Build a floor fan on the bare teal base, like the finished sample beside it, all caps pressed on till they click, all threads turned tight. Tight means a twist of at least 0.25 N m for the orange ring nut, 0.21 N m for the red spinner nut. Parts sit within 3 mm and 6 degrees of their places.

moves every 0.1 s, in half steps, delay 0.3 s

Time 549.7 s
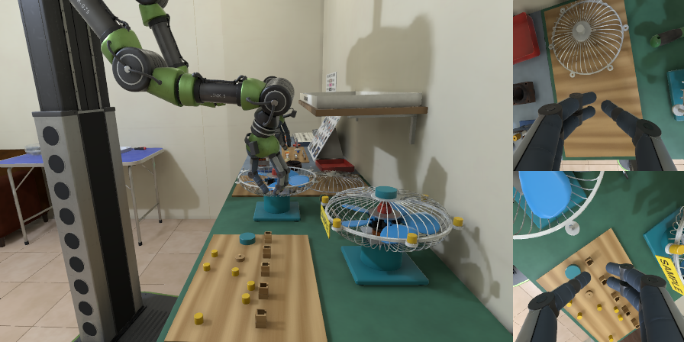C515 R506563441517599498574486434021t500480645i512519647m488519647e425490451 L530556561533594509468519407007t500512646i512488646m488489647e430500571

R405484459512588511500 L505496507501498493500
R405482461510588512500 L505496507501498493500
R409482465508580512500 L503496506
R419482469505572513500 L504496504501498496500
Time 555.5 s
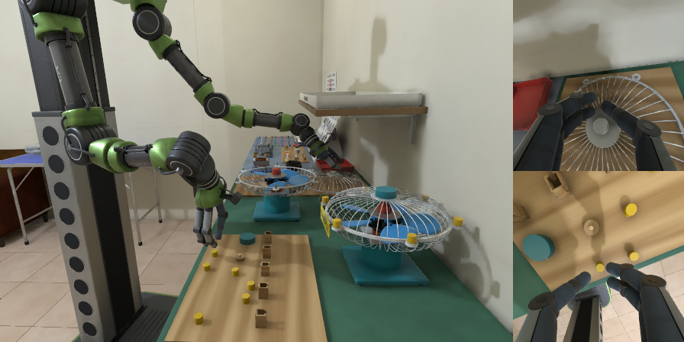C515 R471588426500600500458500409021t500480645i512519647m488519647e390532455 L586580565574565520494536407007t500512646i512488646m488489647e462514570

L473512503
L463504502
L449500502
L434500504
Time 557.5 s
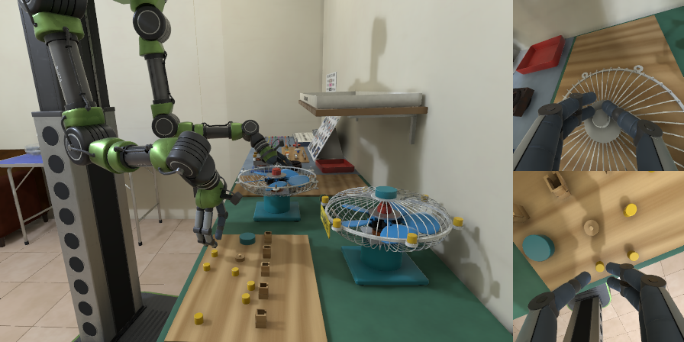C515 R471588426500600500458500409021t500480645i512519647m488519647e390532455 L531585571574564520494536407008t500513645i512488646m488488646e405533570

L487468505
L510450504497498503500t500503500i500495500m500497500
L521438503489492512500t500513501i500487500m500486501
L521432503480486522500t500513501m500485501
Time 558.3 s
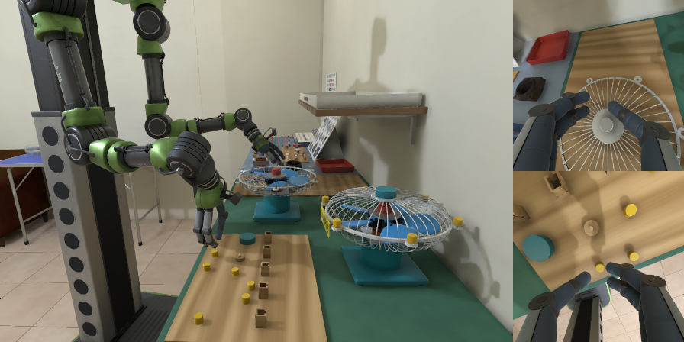C515 R472588426500600500458500409021t500480645i512519647m488519647e390532455 L526572572564574518498526403030t500524646i512477646m488477647e405533570

L480492501461452560500
L480510501467452559500
L480530501475458553500
L483544501482466543500
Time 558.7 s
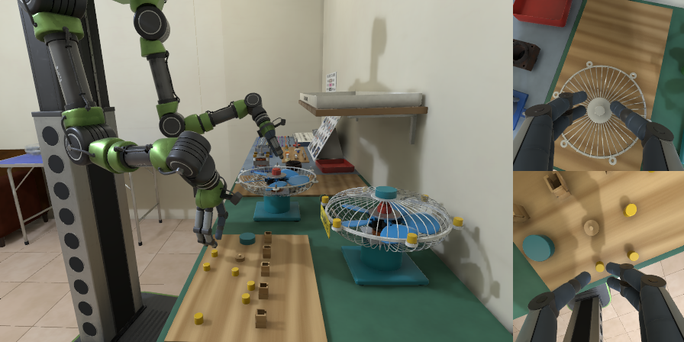C515 R472588426500600500458500409021t500480645i512519647m488519647e390532455 L524567572533594509518503402033t500525646i512476646m488475647e419532572

L487550499488476530500
L490546499494484519500
L493530499
hold
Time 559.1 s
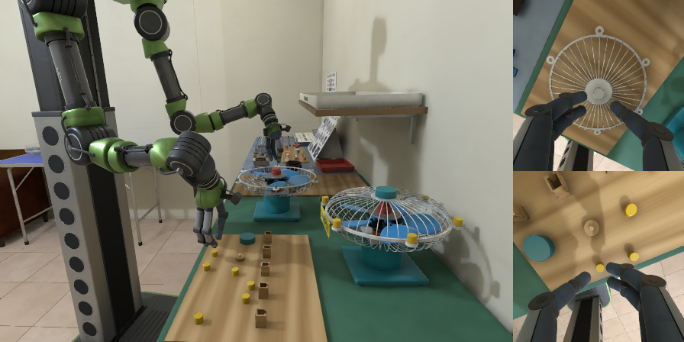C515 R472588426500600500458500409021t500480645i512519647m488519647e390532455 L520574572504600501539499408033t500525646i512476646m488475647e427531574

L497504500
L499500501500500500500
hold
L500500500
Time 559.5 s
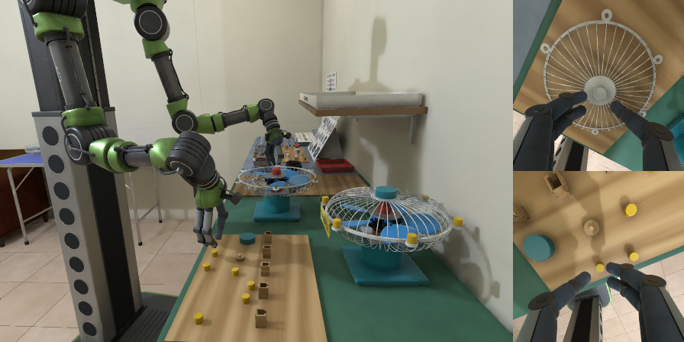C515 R471588426500600500458500409021t500480645i512519647m488519647e390532455 L520578572500600500543500410033t500525646i512476646m488475647e427531574

L501512499
L506522497
L506530497
L506530497
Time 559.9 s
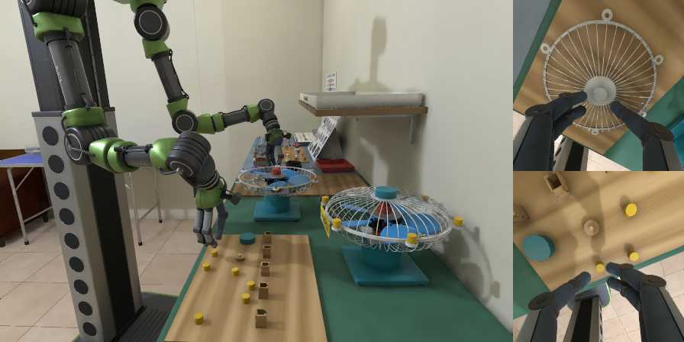C515 R471588426500600500458500409021t500480645i512519647m488519647e390532455 L520579572500600500543500410033t500525646i512476646m488475647e427531574

L503528500
L500524500
L500516500
hold
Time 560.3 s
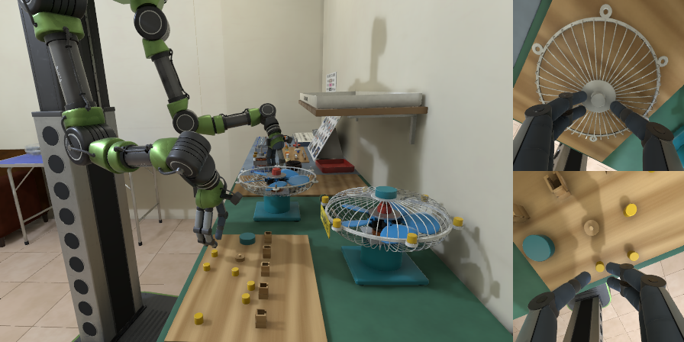C515 R472588426500600500458500409021t500480645i512519647m488519647e390532455 L521584571500600500543500410033t500525646i512476646m488475647e428531574

hold
Lt500495500i500504500m500504500
Lm500505500
Lt500499500i500505500m500505500
Li500505500m500505500
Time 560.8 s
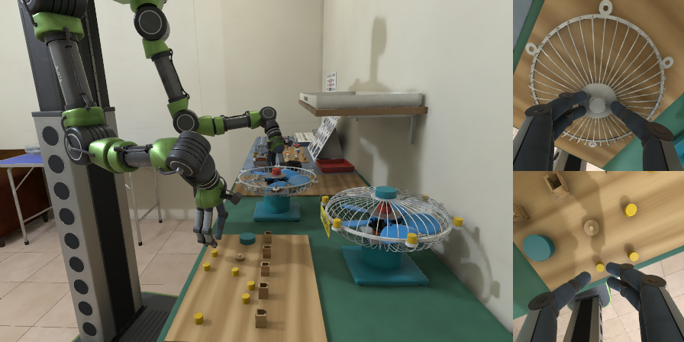C515 R471588426500600500458500409021t500480645i512519647m488519647e390532455 L521586571500600500543500410033t500525646i512476646m488475647e428530574

Li500505500m500505500
Lt500502500i500505500m500505500
L497500500i500505500m500505500
Li500505500m500501500
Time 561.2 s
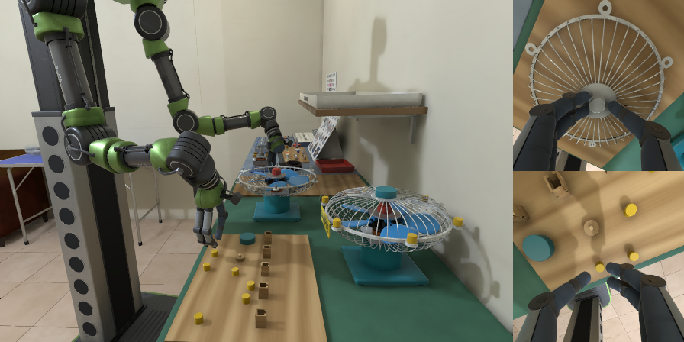C515 R471588426500600500458500409021t500480645i512519647m488519647e390532455 L521586571500600500543500410024t500523646i512481646m488481647e428530574

Lt500495499i500502499m500503499
Lt500488496i500506497m500508497
Lt500483494i500511495m500512495
Lt500485494i500511495m500512495
Li500512496m500512496
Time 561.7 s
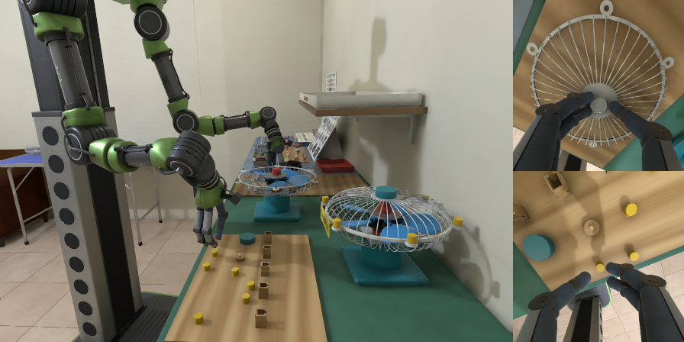C515 R471588426500600500458500409021t500480645i512519647m488519647e390532455 L521586571500600500543500410017t500520645i512486646m488486646e428531574

hold
Li500511496m500512496
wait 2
L497478500
L499454501
L499422501
L497400503
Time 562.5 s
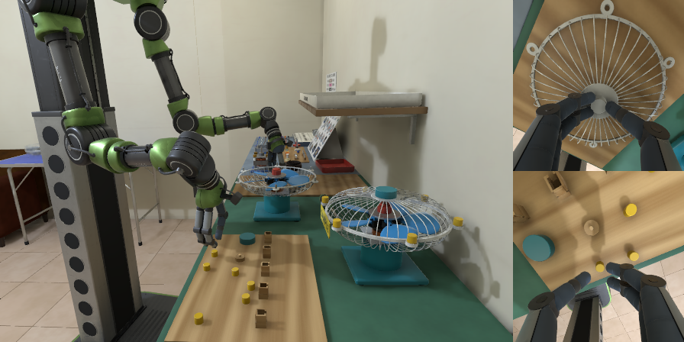C515 R472588426500600500458500409021t500480645i512519647m488519647e390532455 L521586571500600500543500410014t500518644i512487646m488487646e428531574

L499384504
L499378504
L499382499
L497392489
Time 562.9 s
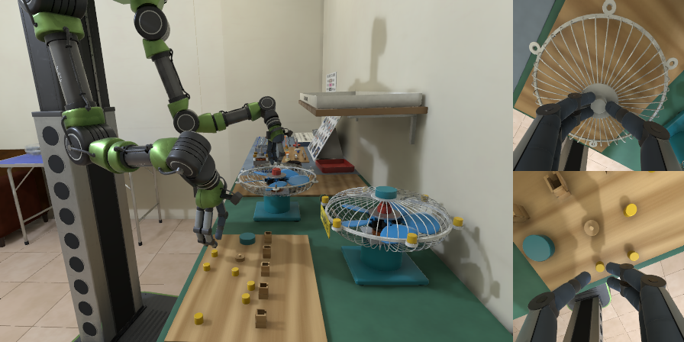C515 R471588426500600500458500409021t500480645i512519647m488519647e390532455 L521570571500600500543500410014t500518644i512487646m488487646e429530574

L494414465
L493438439
L491462410
L488478391500502500500
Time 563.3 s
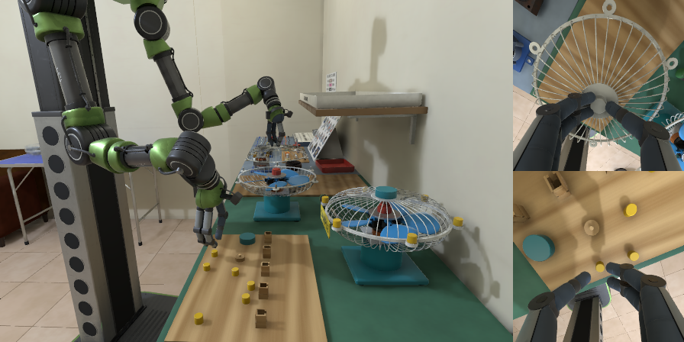C515 R472588426500600500458500409021t500480645i512519647m488519647e390532455 L521552570500600500543500410014t500518644i512487646m488487646e434529574

L487486379
L488490377
L489492376
L489496376
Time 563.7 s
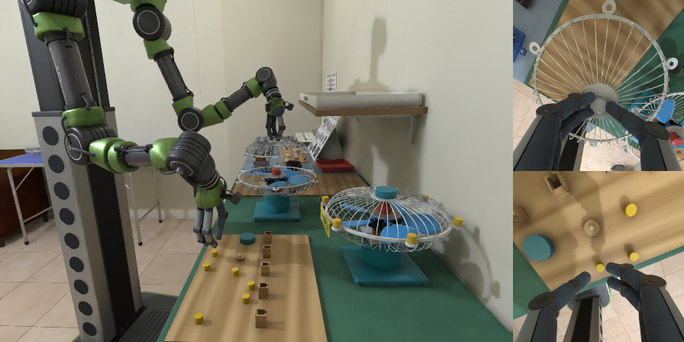C515 R472588426500600500458500409021t500480645i512519647m488519647e390532455 L520547552500600500542500409014t500518644i512487646m488487646e435529570

L488498377
L486500376
L486500376
L488502377
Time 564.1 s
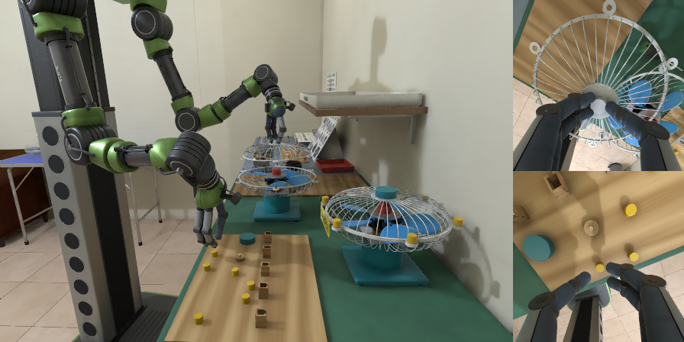C515 R472588426500600500458500409021t500480645i512519647m488519647e390532455 L519546530500600501542501409014t500518644i512487646m488487646e435528563

L490508382
L488516391
L489518411
L492516435
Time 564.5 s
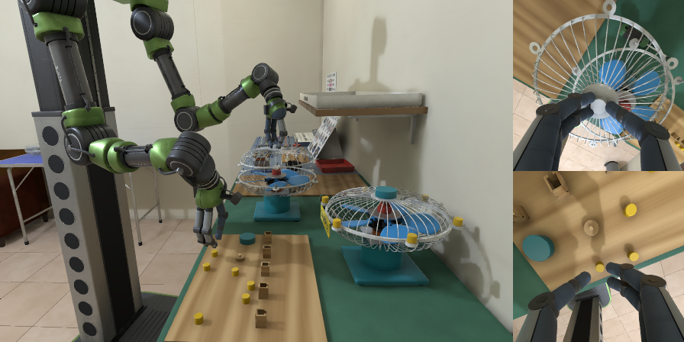C515 R471588426500600500458500409021t500480645i512519647m488519647e390532455 L517547509500600501542501409014t500518644i512487646m488487646e437527556

L496508463
hold
hold
hold
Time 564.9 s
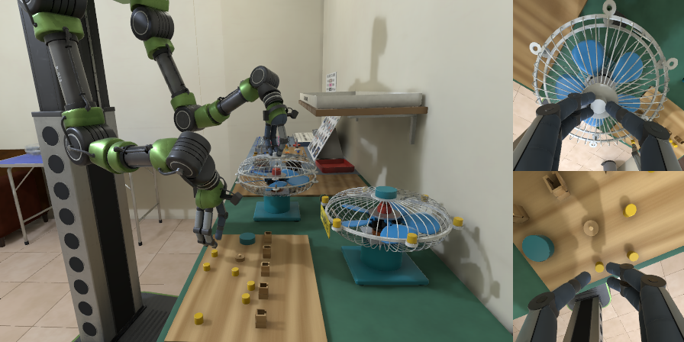C515 R471588426500600500458500409021t500480645i512519647m488519647e390532455 L516550495500600500542500409014t500518644i512487646m488487646e438525551

hold
hold
hold
L499498504
Lt500488496m500512495
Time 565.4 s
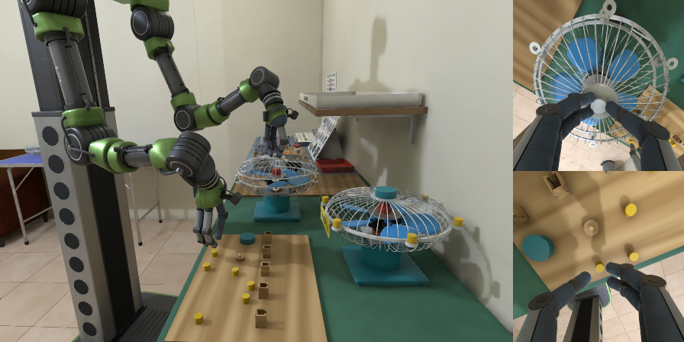C515 R471588426500600500458500409021t500480645i512519647m488519647e390532455 L516550495500600500542500409014t500518644i512487646m488487646e438525551

hold
hold
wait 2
L497500503501500501500
hold
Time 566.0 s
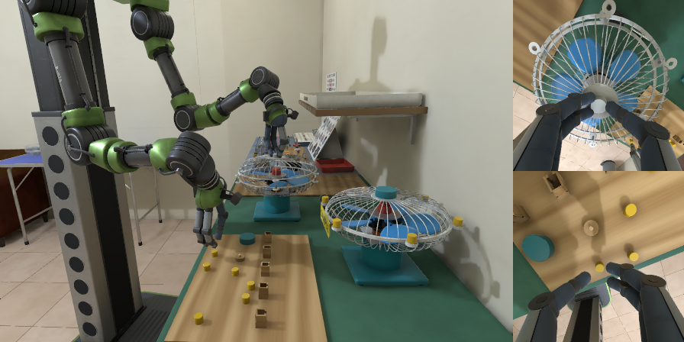C515 R471588426500600500458500409021t500480645i512519647m488519647e390532455 L516550495500600500542500409014t500518644i512487646m488487646e438525551

L497502503501498501500
L497500503501498501500
L497502503501498501500
L497504503
L497506503501498501500
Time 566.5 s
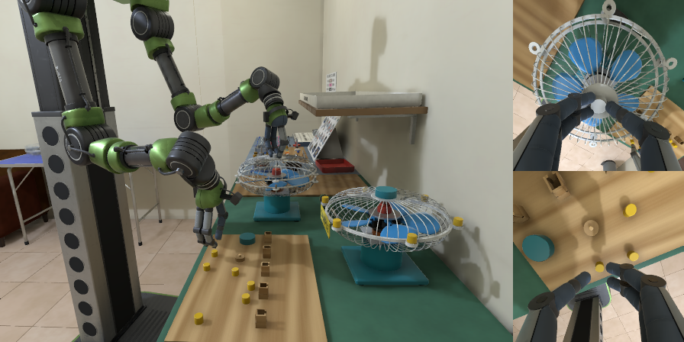C515 R471588426500600500458500409021t500480645i512519647m488519647e390532455 L516551495499600501543501410014t500518644i512487646m488487646e439525551

L497508503
L499508501
L499510501
L499510501
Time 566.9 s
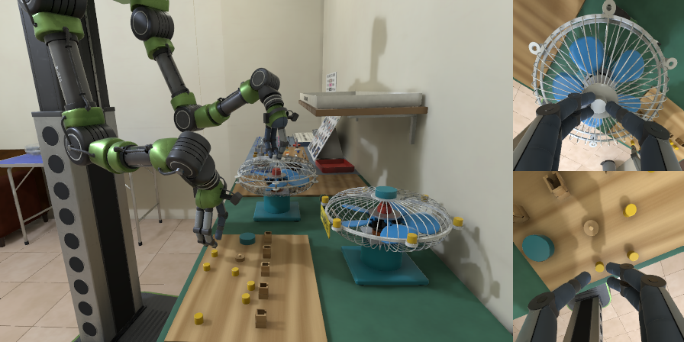C515 R471588426500600500458500409021t500480645i512519647m488519647e390532455 L516552496498600502543502410014t500518644i512487646m488487646e438525551

L499512501
L499510501
hold
hold
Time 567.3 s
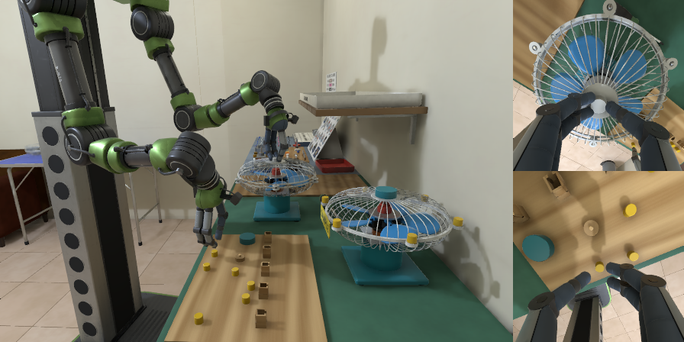C515 R471588426500600500458500409021t500480645i512519647m488519647e390532455 L516554496498600502543503410014t500518644i512487646m488487646e438526551

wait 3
Lt500491497i500509497m500510496
R499498501499502499500 Lt500497499i500503499m500503499
R499496501 Lt500501500i500499500m500499500
R499496501500504500500 L497496503t500502500i500498500m500498500
R499496501500504500500 L497478503t500503500i500497500m500497500
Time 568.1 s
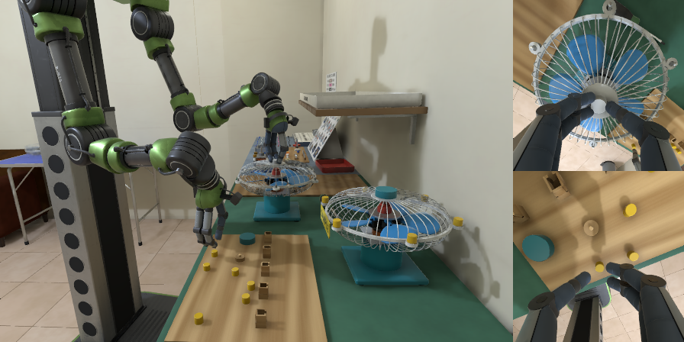C515 R471588426500600500458500409021t500480645i512519647m488519647e390532455 L516555496498600502544503410015t500519644i512487646m488487646e438526552

R499496501500504500500 L499458504t500504500i500496500m500496500
R497496500500504500500 L498442517t500506500i500491500m500491500
R497496500500506500500 L496440537t500503501
R499496501500506500500 L492450571
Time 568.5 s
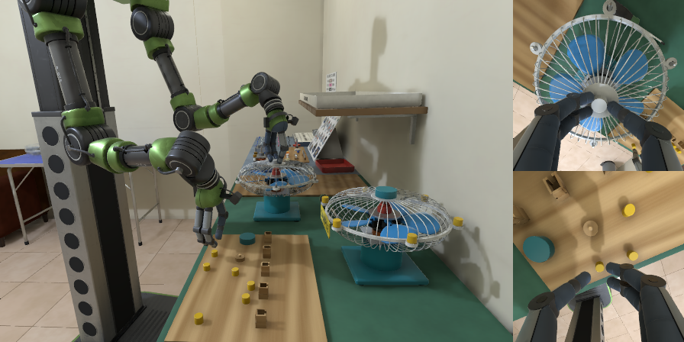C515 R472588426500600500456500410021t500480645i512519647m488519647e390532456 L516553496498600502544503410020t500522644i512485646m488484646e438525551

R497496503500506500500 L489466604
R499496501500506500500 L487486632
R499496501 L485502649499500499500
R499498501499506499500 L485516655
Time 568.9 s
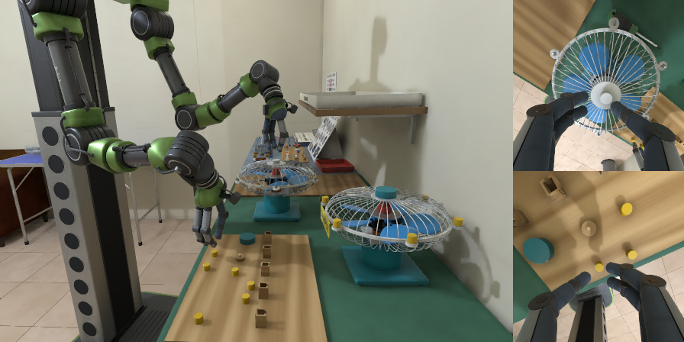C515 R471588426500600500453500412021t500480645i512519647m488519647e389532456 L515544503499600502544502410032t500526645i512477646m488476646e438526554

R499498501 L484526656
R499498501500506500500 L485532655500500500500
L484536654
R499500501500504500500 L485536652
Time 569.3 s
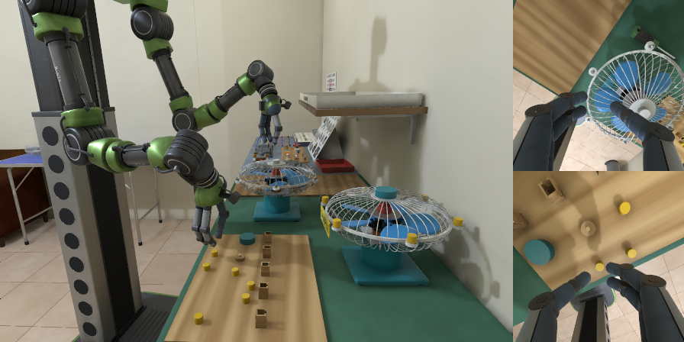C515 R471587426500600500450500413021t500480645i512519647m488519647e389532456 L513544529499600501544501410032t500525645i512476646m488476646e431530564

R499502501 L485538649500500500500
R499504501500504500500 L486536639
L485532622
R497502500 L488524595501500499500
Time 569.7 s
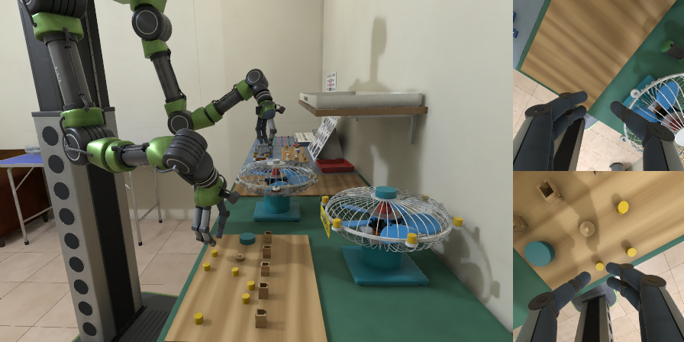C515 R471587426500600500448500415021t500480645i512519647m488519647e388532456 L510551556499600500544500410032t500525645i512476646m488476646e424532571

R497502500 L493516567
L494508538
hold
hold
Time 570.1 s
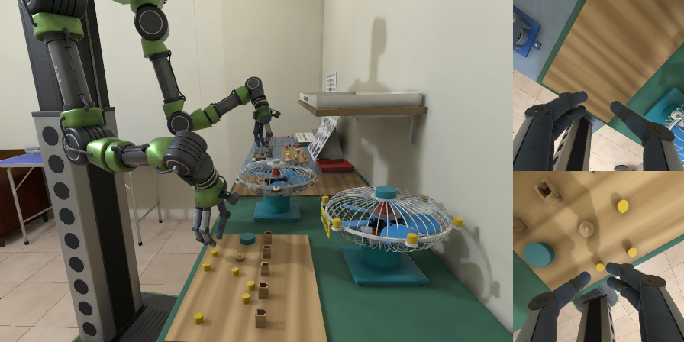C515 R471588426500600500447500415021t500480645i512519647m488519647e388532456 L508556576500600499544499410032t500525645i512476646m488476646e422532574

hold
hold
hold
L499500499
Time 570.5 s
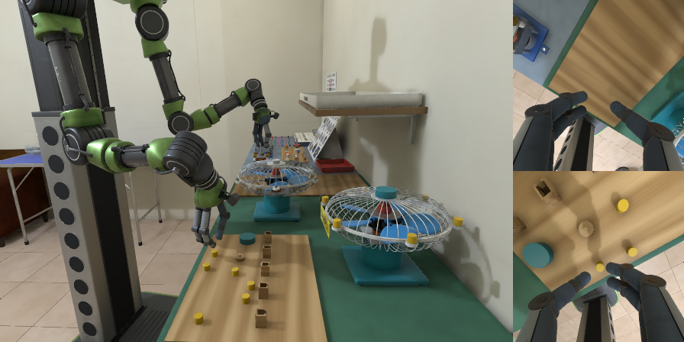C515 R471588426500600500447500415021t500480645i512519647m488519647e388532457 L508557579500600500544500410032t500525645i512476646m488476646e422532574

hold
hold
L499498499
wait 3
R497512500
R497524500
R496532502
R499530501
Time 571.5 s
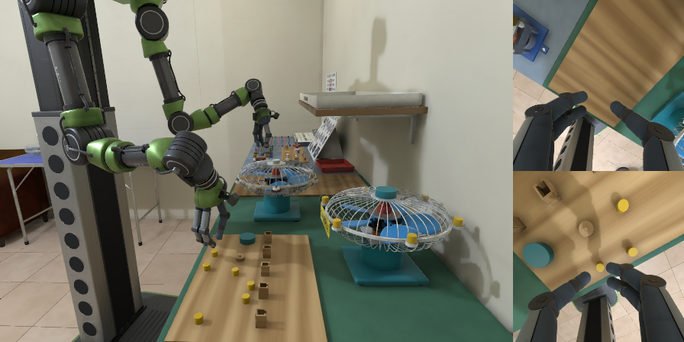C515 R471589426500600500447500415021t500480645i512519647m488519647e388532457 L508557579500600500544500410032t500525645i512476646m488476646e422532574

R499528501
R499524501
R497516500
hold
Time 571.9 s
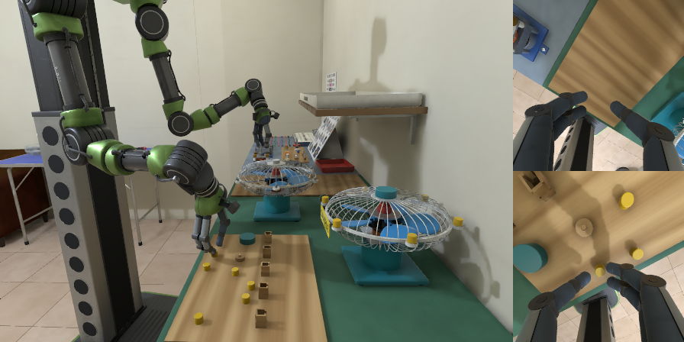C515 R471594426500600500447500415021t500480645i512519647m488519647e388532457 L508557579500600500544500410032t500525645i512476646m488476646e422532574

hold
Rt500504500i500496500m500496500
Ri500495500m500495500
Rt500505500i500495500m500495500
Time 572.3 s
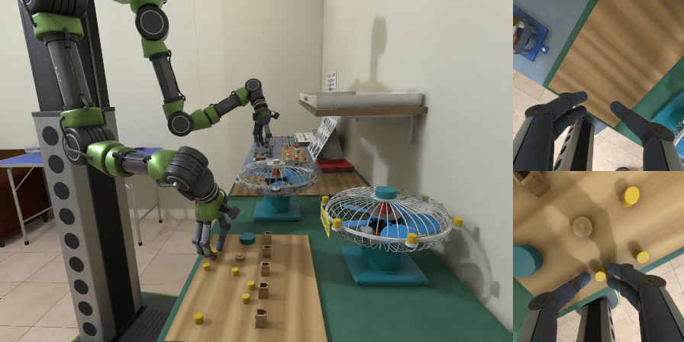C515 R471596426500600500447500415021t500481645i512519647m488519647e388532456 L508557579500600500544500410032t500525645i512476646m488476646e422532574

Rt500505500i500495500m500495500
Rt500505500i500495500m500495500
Rt500505500i500495500m500495500
Rt500499500i500500499m500495500
Ri500500499m500494499
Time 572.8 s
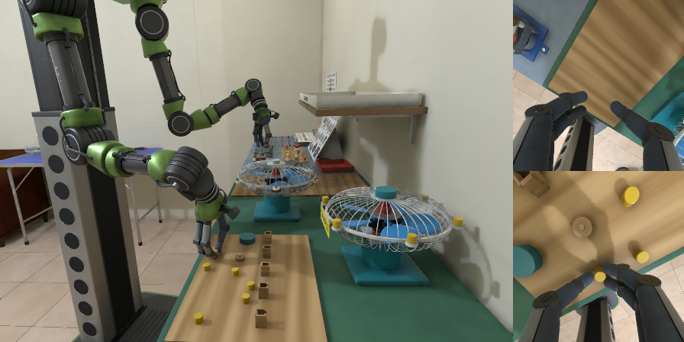C515 R471596426500600500447500415010t500486645i512513647m488513647e388532456 L508557579500600500544500410032t500525645i512476646m488476646e422532574

Rm500494499
Rt500506498i500495499m500497498
Rt500509497i500494498m500497498
Rt500507498i500495499
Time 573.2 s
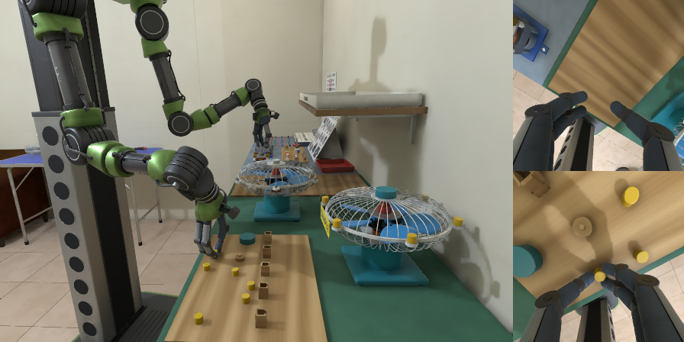C515 R471596426500600500447500415008t500485646i512513647m488508647e388532456 L508557579500600500544500410032t500525645i512476646m488476646e422532574

Rt500506498i500494498m500496498
Rt500507498i500493498m500495498
hold
Rm500495498
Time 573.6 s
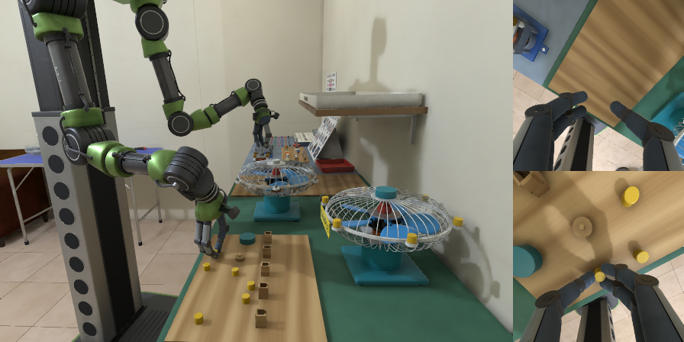C515 R471596426500600500447500415006t500488645i512512647m488508646e388532456 L508557579500600500544500410032t500525645i512476646m488476646e422532574

Rt500508497
Ri500492497
R500496500m500494498
R500480500
